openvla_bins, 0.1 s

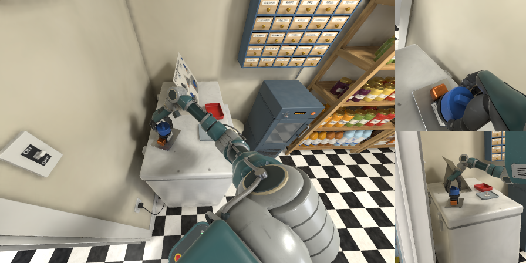R -188 -18 729, 1 63 78, -98 17 -12, 67, tips 14 6 124, 21 86 125, 3 88 125, -13 82 121, -28 84 109. Base. Head -40 50. Camera 651, 0 -64 -77

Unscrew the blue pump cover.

128 127 129 127 98 93 137 128 128 128 128 129 128 128 128 128 129 129 128 128 128 128 128 128 128 128 128
